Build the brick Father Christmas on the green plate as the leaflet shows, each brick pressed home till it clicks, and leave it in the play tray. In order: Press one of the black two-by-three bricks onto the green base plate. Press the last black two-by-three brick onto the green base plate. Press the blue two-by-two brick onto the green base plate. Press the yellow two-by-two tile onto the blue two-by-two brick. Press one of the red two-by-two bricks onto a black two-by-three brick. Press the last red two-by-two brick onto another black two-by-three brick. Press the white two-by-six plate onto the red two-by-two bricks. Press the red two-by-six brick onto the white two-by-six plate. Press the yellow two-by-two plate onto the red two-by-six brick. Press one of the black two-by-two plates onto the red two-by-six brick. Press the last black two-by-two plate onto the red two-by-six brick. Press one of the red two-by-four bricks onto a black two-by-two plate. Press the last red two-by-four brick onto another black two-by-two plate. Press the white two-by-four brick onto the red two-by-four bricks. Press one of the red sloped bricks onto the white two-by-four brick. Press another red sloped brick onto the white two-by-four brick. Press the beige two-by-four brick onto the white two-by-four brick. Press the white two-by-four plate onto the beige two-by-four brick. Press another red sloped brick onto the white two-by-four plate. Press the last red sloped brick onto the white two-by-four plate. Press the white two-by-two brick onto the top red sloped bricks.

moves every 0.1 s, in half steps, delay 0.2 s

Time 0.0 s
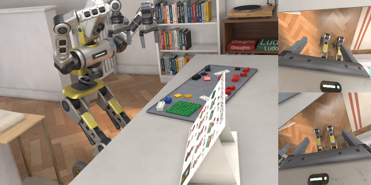C523 R462611669500600500432500426110e391571664 L500628728500600500432500426110e504586799

hold
R500496500 L500496500
R500486500e500486500 L500486500e500486500
R500472500e500470500 L500470500e500470500
R500458500e500458500 L500458500e500458500
R500448500e502456501 L500448500e498454499
R500448500e502456501 L500448500e498454499
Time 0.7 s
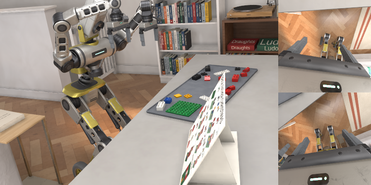C523 R462605669500600500432500426110e391565665 L500622728500600500432500426110e504581799

R500454500e502456501 L500452500e498456499
R500458500e500458500 L500458500e500458500
R500458500e500458500 L500460500e500458500
R500460500e500458500 L500460500e500458500
R500460500e500458500 L500460500e500460500
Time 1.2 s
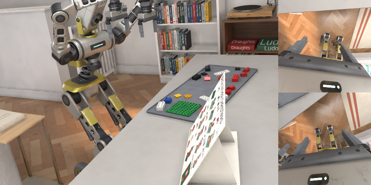C523 R462592669500600500432500426110e392554665 L500610728500600500432500426110e503569799

R500460500e500458500 L500460500e500460500
R500458500e500458500 L500460500e500460500
R500458500e500458500 L500458500e500458500
R500462500e499458497 L500462500e502460501
R500474500e498460496 L500472500e503462502
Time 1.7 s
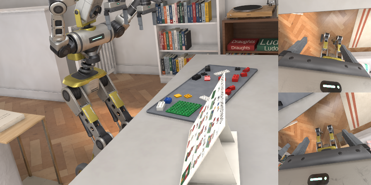C523 R462581669500600500432500426110e392543665 L500599728500600500432500426110e503558799

R500488500 L500488500
hold
hold
hold
hold
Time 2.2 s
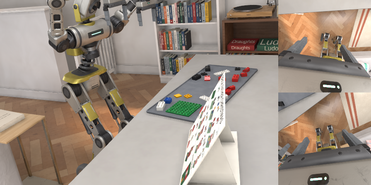C523 R462578669500600500432500426110e391538664 L500595728500600500432500426110e504553799

hold
B505500493
B516500480
B530499463
L501502494 B541498448
R501502494 L501502494 B549497437
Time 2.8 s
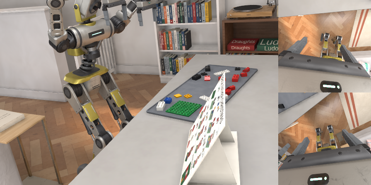C523 R461577662500600500428500430110e391538661 L503595719500600500428500430110e511553789

R498500496 B554497432
B554497431
B551497435
B543497444
B533498457
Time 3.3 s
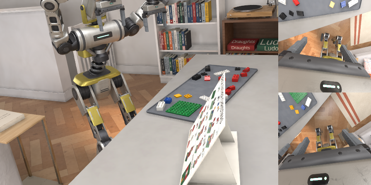C523 R456578629500600500414500449110e388538645 L511595674500600500414500449110e535553741

R500498504 B521499473
B509500491
R501498505 L501498505 B507500508
B514501525
R504502498 B527501540
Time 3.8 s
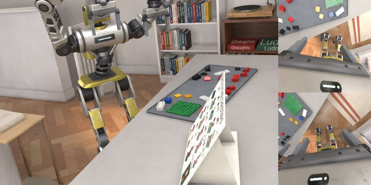C523 R453577617500600500410500456110e386538639 L511595658500600500410500457110e541553722

R506504494 L505502496 B537502554
L503502499 B544502563
B548503570
R502500501 B549503572
R503500499 B548503570
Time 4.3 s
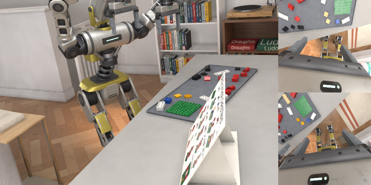C523 R483578608500600500420500439110e413538616 L531595659500600500420500439110e547553729

B543503563
B537502553
B528501541
B517500526
hold
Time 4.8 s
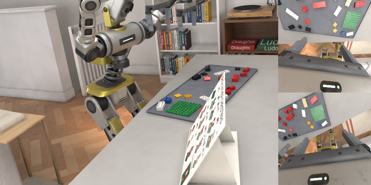C523 R518578604499600500436500423110e446538597 L553595665500600500436500423110e553553736

R495498501 L496498500
hold
hold
hold
hold
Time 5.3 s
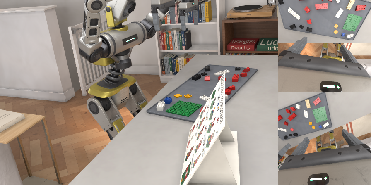C523 R518578604500600500437500423110e448538595 L553595665500600500437500423110e553553736

L501502503500500500460
L505508510500504500460
L512518526500512500460
L528538559500526500475
L541556590500540500500
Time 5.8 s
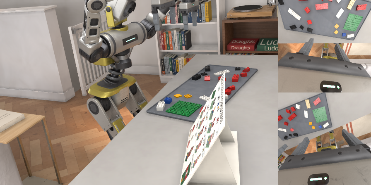C523 R518578604500600500437500423110e448538595 L554597668500600500434500425062e554555739

L552566611500550500500e506598597
L556570620500554500500e494612599
L555570622500554500500e483628593
L552566615501552498500e476628574
L538548584503538499500e478586545
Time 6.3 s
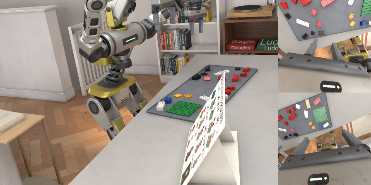C523 R518577604500600500437500423110e448537595 L567614696500600499408499460046e554582763

L523528551503522499500
L516516531501514498500
L513514529501512498500
L514516527503512499500
L514516527502512501500
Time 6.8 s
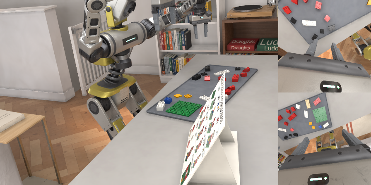C523 R518578604500600500437500423110e448538595 L574622710500600499402500482046e549598771

L513516529500512500500
Re499500502 L513516529500512500500e482516515
L523528547501520498500e472520523
L537548578500536500500
L539564587500538500500
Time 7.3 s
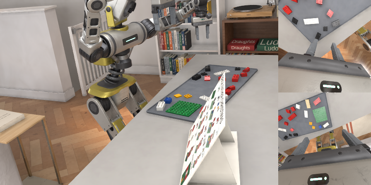C523 R518578604500600500437500423110e448538596 L579629721500600500400500499046e545603775

L528570562500528500500e456520527
L515570530501514498500e467502520
L505568510501506498500
L501568503
L500568500
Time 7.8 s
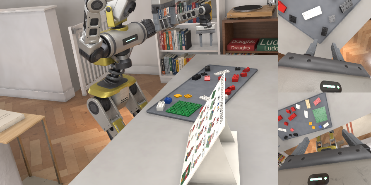C523 R518578604500600500437500423110e448538596 L585645733500600500401500516046e534608781

L500568500
L500568500
L500568500e493506503
L500566500
L500554500
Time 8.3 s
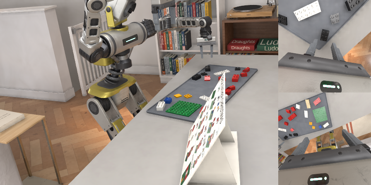C523 R518577604500600500437500423110e448538596 L585665733500600500401500517046e532609782

L500536500
L500518500
L500508500
hold
hold
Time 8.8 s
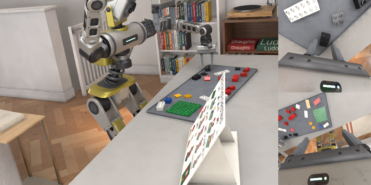C523 R518578604500600500437500423110e448538596 L585672733500600500401500517046e532608782

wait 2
L501508498500502500500
L500516496500504500500
L500524496
L500524500
L500518500
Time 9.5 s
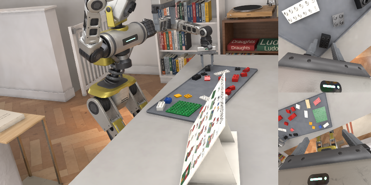C523 R518578604500600500437500423110e448538596 L585676732500600500402500518046e534608782

L500512500
hold
hold
L500500500500500500460
L500500500500500500460
